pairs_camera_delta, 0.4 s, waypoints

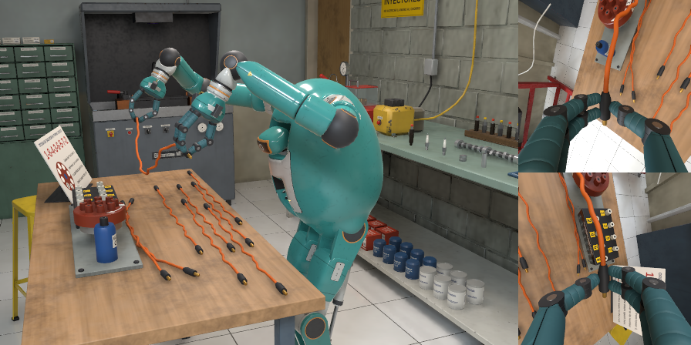R -422 -194 1885, -47 88 -6, -84 -47 -26, 10, tips 0 -15 145, 12 12 146, -12 12 146. L -180 -61 1349, -51 86 7, 68 35 65, 10, tips 0 15 145, 12 -13 146, -12 -12 146. Base. Camera 595, -1 -97 -25

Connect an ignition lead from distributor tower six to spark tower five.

R: position x=+9 y=-1 z=+34 rotation rx=-23.3 ry=+8.1 rz=+0.0 grip=-10 thumb thumb_x=+0 thumb_y=+18 thumb_z=-9 index index_x=+0 index_y=-15 index_z=-7 middle middle_x=+0 middle_y=-14 middle_z=-6 | L: position x=-17 y=-4 z=+48 rotation rx=+18.0 ry=-9.4 rz=+13.0 grip=-10 thumb thumb_x=+0 thumb_y=-18 thumb_z=-9 index index_x=+0 index_y=+16 index_z=-7 middle middle_x=+0 middle_y=+15 middle_z=-7 | base forward=+0 left=+0 turn_left=+0.0
